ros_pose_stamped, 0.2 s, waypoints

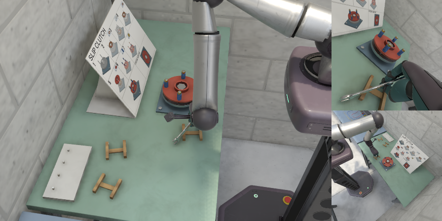R 405 -33 908, 2 -13 -99, 15 -98 13, 0, tips 16 50 120, 25 48 124, 8 51 124, -10 43 56, -22 41 51. Base. Camera 360 815 1875, 12 -68 -73, -99 -17 0
pose: {position: {x: 0.4046, y: -0.0328, z: 0.9085}, orientation: {x: 0.995, y: 0.078, z: 0.002, w: 0.067}}
gripper: {position: 0.0000}
thumb: {thumb_x: 0.0164, thumb_y: 0.0496, thumb_z: 0.1204}
index: {index_x: 0.0245, index_y: 0.0477, index_z: 0.1241}
middle: {middle_x: 0.0080, middle_y: 0.0513, middle_z: 0.1235}
ring: {ring_x: -0.0100, ring_y: 0.0431, ring_z: 0.0559}
little: {little_x: -0.0218, little_y: 0.0415, little_z: 0.0509}
base: {forward: 0.0000, left: 0.0000, turn_left: 0.000}

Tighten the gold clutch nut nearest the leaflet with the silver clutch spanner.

pose: {position: {x: 0.4049, y: -0.0336, z: 0.9053}, orientation: {x: 0.990, y: 0.077, z: 0.006, w: 0.119}}
thumb: {thumb_x: 0.0184, thumb_y: 0.0667, thumb_z: 0.1112}
index: {index_x: 0.0202, index_y: 0.0378, index_z: 0.1195}
middle: {middle_x: 0.0056, middle_y: 0.0413, middle_z: 0.1183}
ring: {ring_x: -0.0102, ring_y: 0.0434, ring_z: 0.0557}
little: {little_x: -0.0212, little_y: 0.0407, little_z: 0.0512}
